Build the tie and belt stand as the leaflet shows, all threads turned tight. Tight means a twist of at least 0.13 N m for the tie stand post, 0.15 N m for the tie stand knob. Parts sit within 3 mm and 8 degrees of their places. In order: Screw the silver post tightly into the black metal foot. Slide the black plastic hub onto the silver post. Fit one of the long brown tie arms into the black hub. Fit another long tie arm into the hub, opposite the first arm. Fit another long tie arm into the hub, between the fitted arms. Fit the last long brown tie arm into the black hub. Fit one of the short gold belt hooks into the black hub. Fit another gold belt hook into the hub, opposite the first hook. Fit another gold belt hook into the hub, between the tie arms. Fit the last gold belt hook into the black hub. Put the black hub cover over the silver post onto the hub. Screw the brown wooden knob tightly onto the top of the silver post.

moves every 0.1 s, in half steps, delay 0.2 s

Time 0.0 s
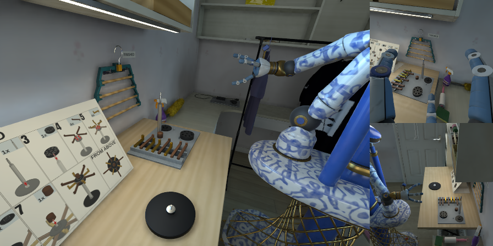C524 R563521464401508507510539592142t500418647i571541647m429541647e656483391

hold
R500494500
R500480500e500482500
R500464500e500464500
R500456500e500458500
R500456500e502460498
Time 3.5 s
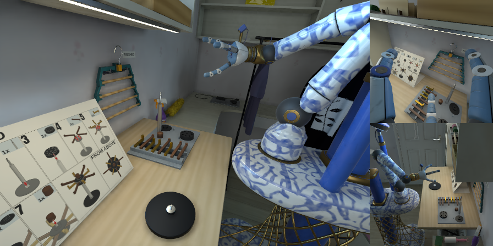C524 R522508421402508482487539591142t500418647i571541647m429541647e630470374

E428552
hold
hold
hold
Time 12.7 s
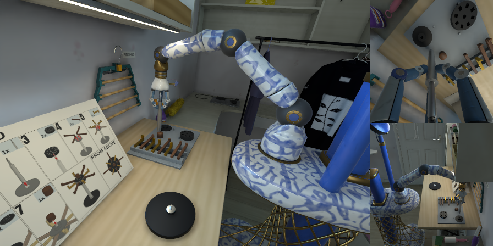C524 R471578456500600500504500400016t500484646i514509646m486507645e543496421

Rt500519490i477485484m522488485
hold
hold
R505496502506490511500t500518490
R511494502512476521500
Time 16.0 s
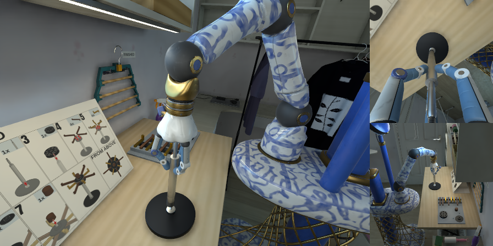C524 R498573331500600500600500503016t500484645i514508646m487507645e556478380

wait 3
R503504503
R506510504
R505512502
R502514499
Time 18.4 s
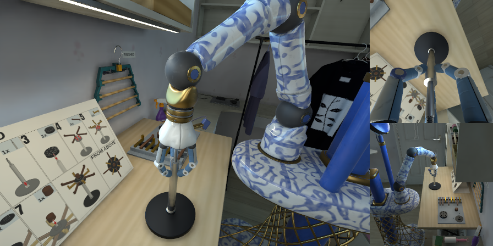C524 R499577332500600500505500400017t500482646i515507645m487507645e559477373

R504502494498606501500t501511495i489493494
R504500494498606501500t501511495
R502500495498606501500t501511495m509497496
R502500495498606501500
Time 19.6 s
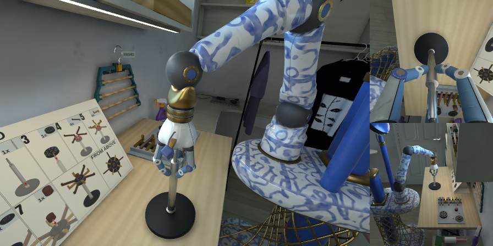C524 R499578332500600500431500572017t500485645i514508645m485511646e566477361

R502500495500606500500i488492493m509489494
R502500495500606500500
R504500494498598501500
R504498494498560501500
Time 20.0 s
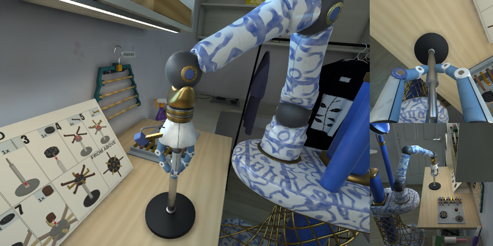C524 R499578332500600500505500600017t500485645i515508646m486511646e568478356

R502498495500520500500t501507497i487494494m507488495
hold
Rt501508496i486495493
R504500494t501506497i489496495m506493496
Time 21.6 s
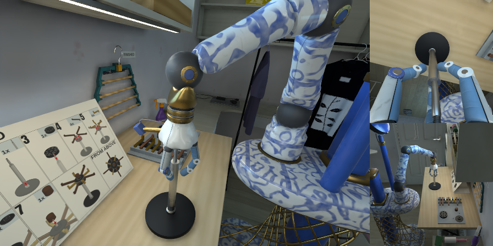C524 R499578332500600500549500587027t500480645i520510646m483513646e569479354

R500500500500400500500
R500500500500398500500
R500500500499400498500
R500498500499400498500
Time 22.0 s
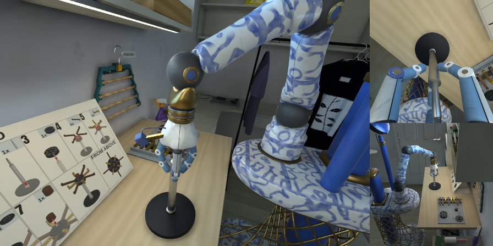C524 R499578332500600500489500599027t500480645i520510646m482512646e568478357

R498498501500398500500t500499500i500500501m499500500
R500500500500398500500t500498501i500501501m498500500
R500500500502398499500
R498500501502398499500e493500511
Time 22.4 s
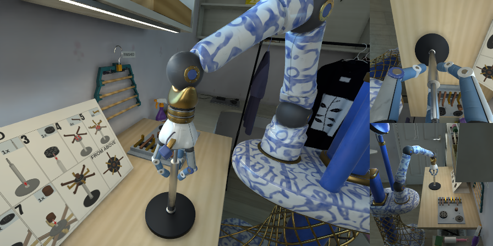C524 R499578332500600500422500562028t500479645i520510646m481512646e566477362

R500500500500398500500
R500500500500398500500
R501500502501396497500
R500500500501398497500
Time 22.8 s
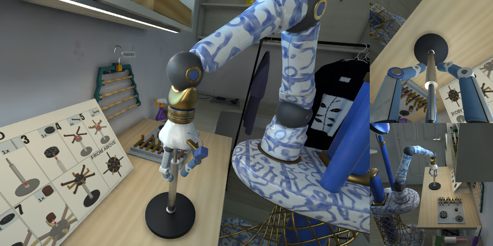C524 R499578332499600500401499488030t500478646i520511646m480512646e564477365

R500500500500398500500i500501500
R500500500500398500500t500499500
R501500502502396499500
R500500500502398499500
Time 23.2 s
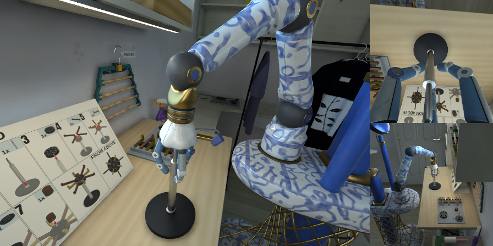C524 R499578332500600500439500421030t500478646i520511646m480512646e562477369

R500500500501398497500
R500500500501398497500
R498502501500398500500
R501500502500398500500t500502500i498499500m501498500
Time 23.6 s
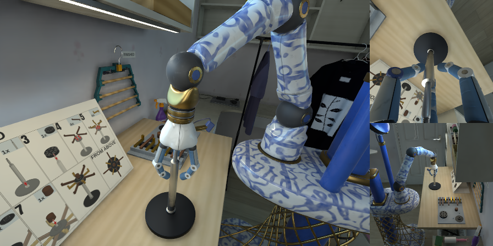C524 R499578332500600500513500401030t500477646i520512646m480512646e560477373

R501500502502398499500t500504500i496498500m506496500e493502511
R500502500501398497500t500504500m503498500
R499500498499400498500t500499500i496498500m503498500
R500500500500404500500t500499500i496498500m503498500
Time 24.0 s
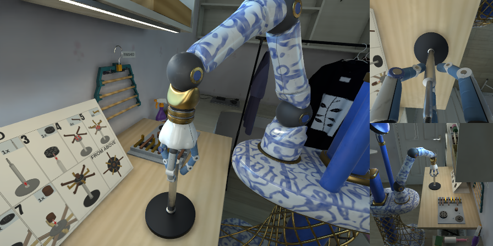C524 R499578332500600500580500440025t500479647i518510646m483510646e558477376

R500502500502440499500i499499500
R500500500500488500500t500501500i499498499m500499500
R500500500498542501500t500505498i494495497m504497498
R500500500500584500500t500509496i489492494m509495495
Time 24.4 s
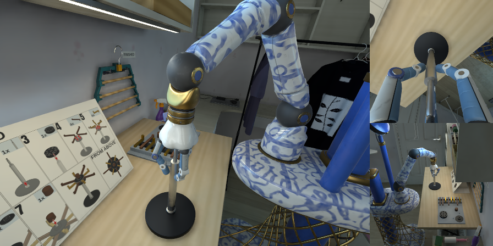C524 R500578332500600500600500490022t500478647i515510647m486508646e555478379

R500500500500600500500t500510495i486492492m511494493
R500500500498602501500m509495495
R500498500498602501500t500510496
R502498499501602502500m509495495
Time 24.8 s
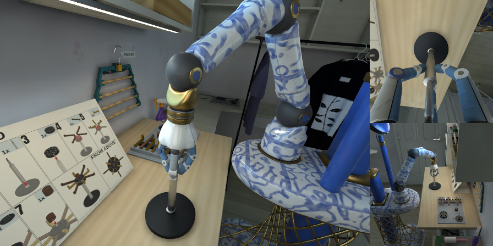C524 R499578332500600500575500434017t500481645i514508646m488507644e557478377

R504498500501602502500
R504498500498602501500i488493494
R504498500498602501500e514496480
R504498499498602501500
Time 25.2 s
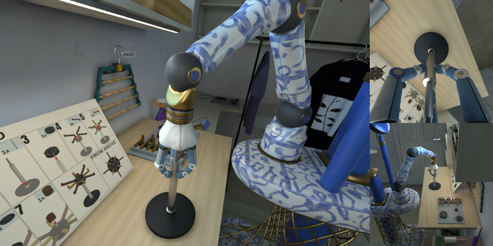C524 R499578332500600500506500400017t500481646i513508645m487507645e559477373

R506498498498604501500
R506498498500604500500
R506498498500602500500
R506500498499602503500i490491494m512494494
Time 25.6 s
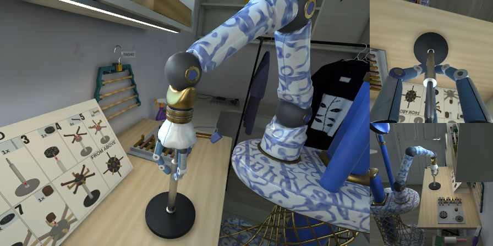C524 R499578332500600500433500426017t500481646i512509646m487507645e561477369

R505500496499602503500
R505498496500602500500
R505498496500600500500
R505500496498602501500
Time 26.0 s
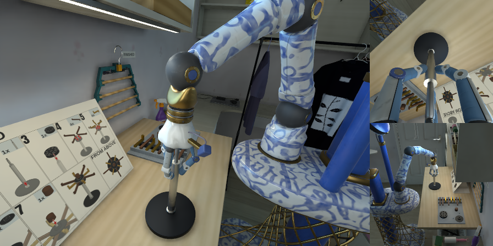C524 R499578332500600500400500495017t500482645i512510646m487508645e563477366

R505500496498602501500e513502478
R504500494498602501500
R504498494500602500500t500507497i489489492m512492493
R502498495500602500500
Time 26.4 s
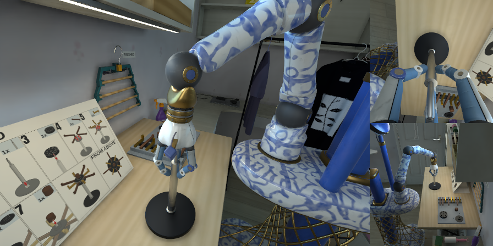C524 R499578332500600500426500567017t500483645i513510646m487508645e565477362

R502500495501602502500
R504498494501602502500
R504498494498602501500
R502498495498596501500
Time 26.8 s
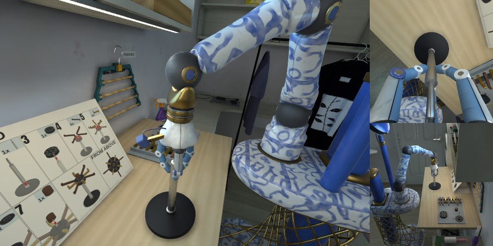C524 R499578332500600501496499600017t500482645i514510646m488509645e567478358

R500498496500560500500i487490492m509491493
R500498494
hold
hold
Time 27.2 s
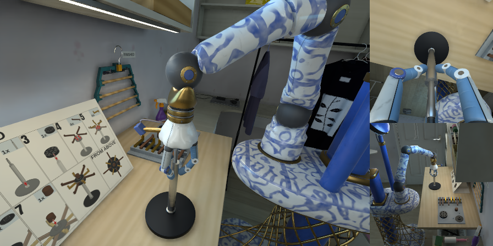C524 R499578332500600500550499587017t500482645i515509646m489509645e569479354

Rt500504499i493496497m504495498
Rt500501500i499500500m501500500
Rt500499500i501500500m499500500
Rt500497500i501499499m499501500
Rt500496500i500499499m498501500
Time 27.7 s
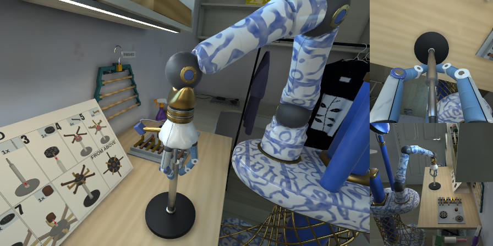C524 R499578332500600500550500587018t500483646i516511647m488509645e569479354

Rt500497500i500499499m497501500
Rt500499500i500498499
hold
Ri499497499
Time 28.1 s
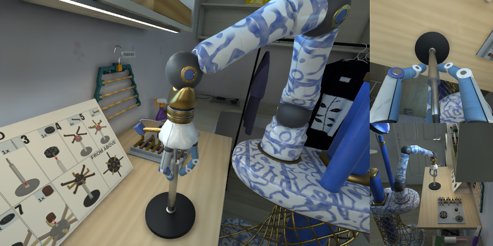C524 R499578332500600500550500587024t500479646i519513648m486510645e569479354

Ri499498499
R500500500500476500500i498498498
R500500500500434500500i498498498
R500498500500408500500
R500498500500398500500
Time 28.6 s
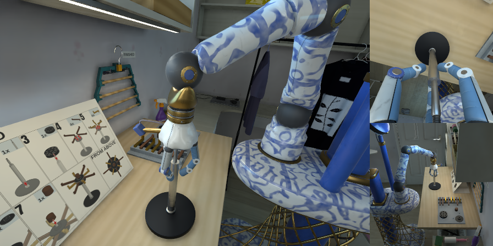C524 R499578332500600500543500590026t500479646i519512647m485511645e569479354

R502500499500396500500i498498499
R501500502500396500500e494498513
R501500502500398500500m501500499
R500498500500398500500i499499500
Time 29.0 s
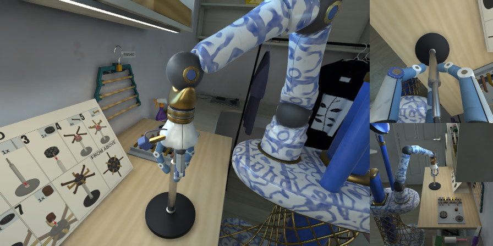C524 R499578332500600500470500595025t500479646i519511646m484511645e567477359

R498498501502398499500i500500501m503500499
R497500499502398499500i501501501
R499500498499398498500m504500499
R500500500499398498500m505500498
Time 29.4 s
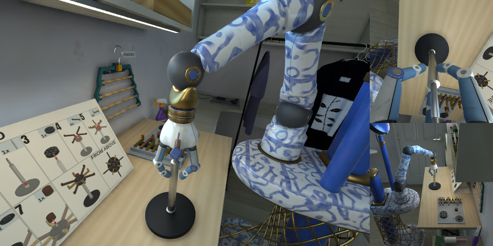C524 R500578332500600500411499545025t500479646i518510646m482511646e566477362

R500500500500398500500m506500498
R499500498502398499500
R501500497502398499500m505499498
R502500499501398497500m505498498
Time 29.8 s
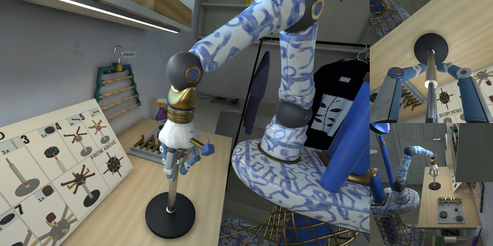C524 R499578332500600500405500469026t500479646i518511646m483512645e563477367

R501500502501398497500
R501500502500396500500
R500500500500396500500
R500500500502398499500m501498499
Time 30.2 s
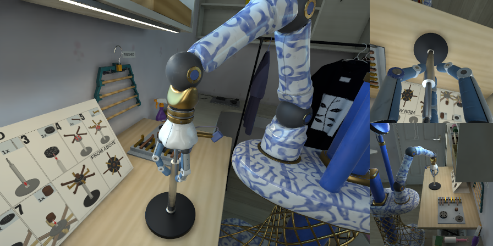C524 R499578332500600500455500411024t500479646i518511646m486512644e561477370

R500500500502398499500
R500500500499398498500m500499500
R500500500499398498500t500499501i496498501m494501503
R500500500502398499500e493502511
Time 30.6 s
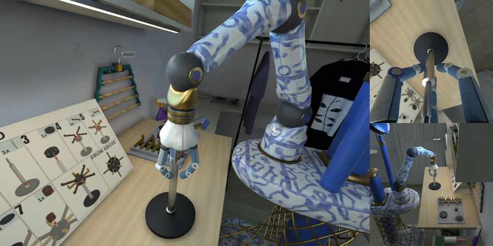C524 R499578332500600500533500405023t500478646i518511646m487510644e559477374

R500500500502398499500i496497500
R500500500501398497500t500503499i497498498m502498499
R499500503500420500500t500508497i492495495m508495496
R500500500500462500500t500511496i488492493m513492494
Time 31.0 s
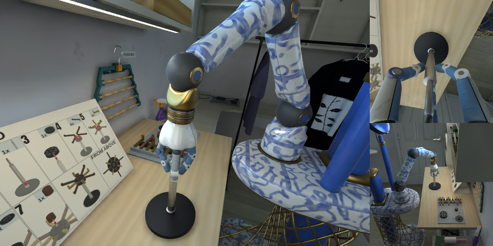C524 R499578331500600500590500457025t500477647i515509647m482511646e557478377

R500500500500516500500t500509496i488490493m511493495
R500500500498566501500t500508497i490491494m506497498
R500498500498594501500t500506497i492492495m503497498
R500498500500602500500t500507497i490492494m505497497
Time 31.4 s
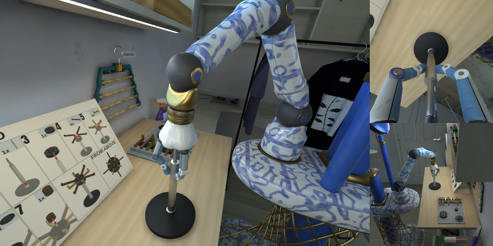C524 R499578332500600500599500484016t500481646i513510646m489507644e555478379

R502498499501602502500t500509496i489491493m507496496
R503498501499602503500t500510496
R503498501498602501500
R504498500500602500500i490491494
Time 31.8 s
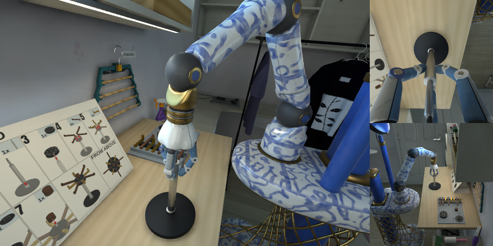C524 R499578332500600500561500421016t500480646i513509646m489507644e558477375

R504498500500602500500m508496496
R506498500498602501500e516496479
R506498500498602501500
R506498498500602500500
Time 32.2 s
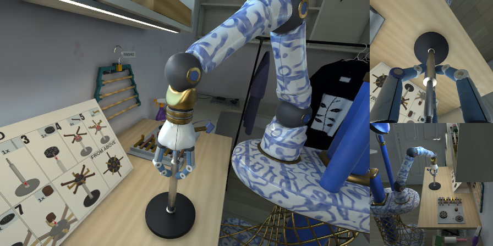C524 R499578332500600500487500401016t500481646i512510646m488507644e560477372

R506498498500602500500
R506498498498604501500i492489494m509495495
R505498496498602501500
R505498496498602501500
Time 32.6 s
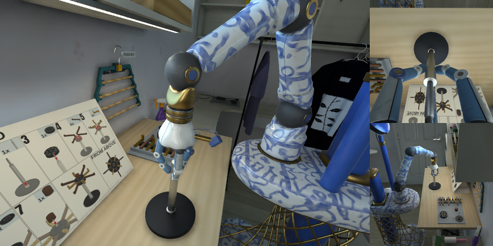C524 R499578332500600500420500440016t500481646i512510646m488507644e562477368

R505500496498604501500
R504500494500602500500
R504498494500602500500
R504498494498602501500
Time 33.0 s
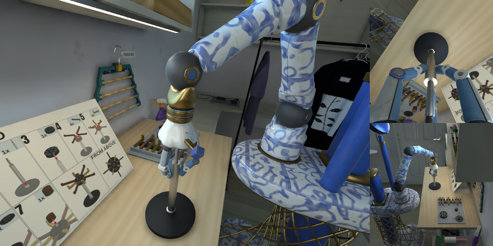C524 R499578332500600500401500515016t500482646i512510646m488508644e564477365

R504500494498602501500e515502477
R502500495498602501500
R502498493500602500500
R502498495500602500500
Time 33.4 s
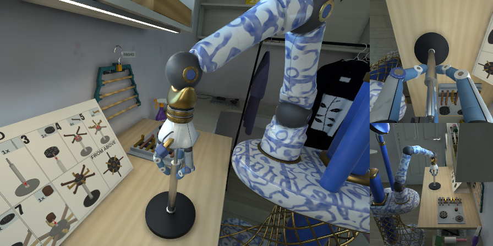C524 R499578333500600500441500581016t500482646i513510646m488508644e566477360

R502498495498602501500t500508497i490487493m508493495
R502498495499602503500
R500498494500578500500
R500498494500536500500
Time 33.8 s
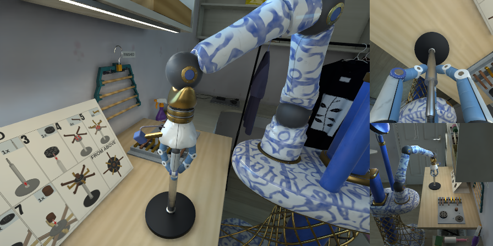C524 R499578332500600500516500599016t500482646i513510646m489508644e568478356

hold
hold
hold
Rt500504498i494494497m503496498
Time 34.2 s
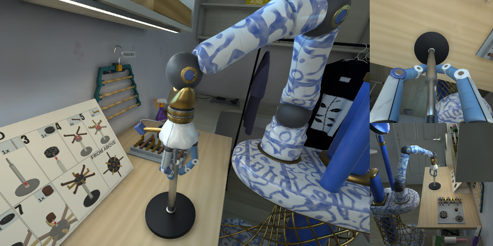C524 R499578332500600500550500586016t500482646i514510647m489508644e569479354

Rt500499500i499500500m501500500
Ri501500500m499500500
Rt500498500i501499499m499500499
Rt500497500i501499499m498500499
Rt500496500i501499499m497501500
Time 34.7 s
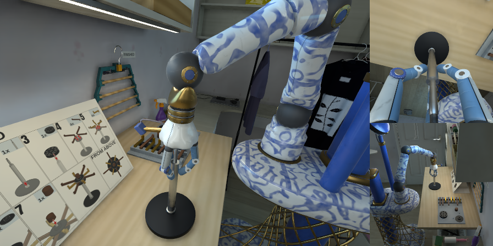C524 R499578332500600500550500587020t500482646i516513648m488509645e569479354

Rt500498500i501498499
hold
Ri500497499
hold
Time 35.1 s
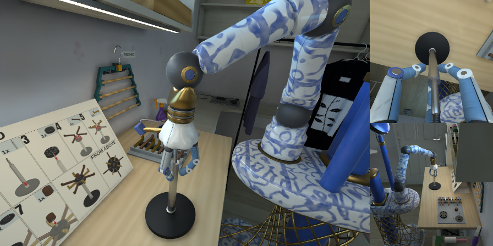C524 R499578332500600500550500587026t500478646i519514647m486510644e569479354

R500498500500476500500
R500498500500434500500i499498499
R500500500500408500500i498498499
R500500500500398500500
R501500502500396500500
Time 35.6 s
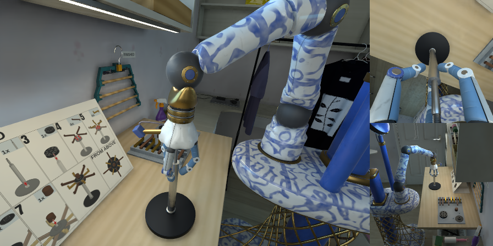C524 R499578332500600500528500596026t500478646i519512647m485510644e569478355

R501500502502398499500
R500498500502400499500m502500499
R499498498500398500500
R498500501499396498500i500501500m503501499
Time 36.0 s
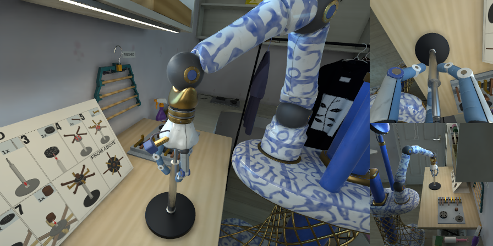C524 R500578332500600500452500588026t500478646i518511646m484510645e567477360

R498500501499398498500m505501499e492500512
R497500499500398500500
R501500497500398500500m505500498
R500500500502396499500m506499498
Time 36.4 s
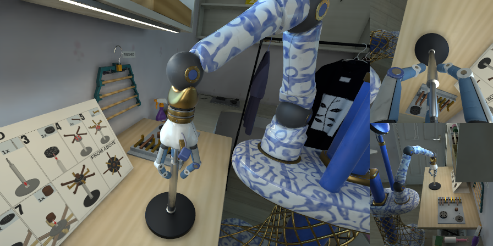C524 R499578332500600500404500527026t500478646i518512646m483511645e565477364

R500500500502398499500
R501500497499398498500m506498498
R502500499499398498500
R501500502502398499500m505497498
